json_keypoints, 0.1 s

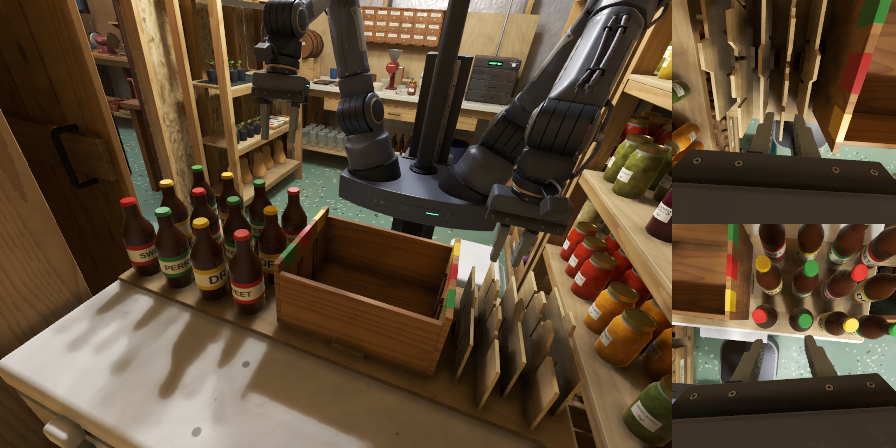R 382 -289 288, 29 5 -95, 17 -98 0, 49. L 453 199 171, 0 0 -100, 0 -100 0, 23. Base. Camera 979 64 500, -80 -28 -53, -36 93 5
{"right": {"points": [346.7, -295.1, 402.7, 375.7, -254.8, 288.1, 387.8, -323.0, 288.1]}, "left": {"points": [453.4, 199.2, 290.8, 452.9, 176.9, 170.9, 453.0, 220.3, 170.7]}, "base": [0.0, 0.0, 0.000]}

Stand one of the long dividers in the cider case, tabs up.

{"right": {"points": [346.6, -295.0, 402.8, 375.6, -254.7, 288.2, 387.7, -322.9, 288.2]}, "left": {"points": [457.1, 199.0, 287.2, 456.7, 177.0, 167.3, 456.7, 220.4, 167.2]}, "base": [0.0, 0.1, 0.000]}
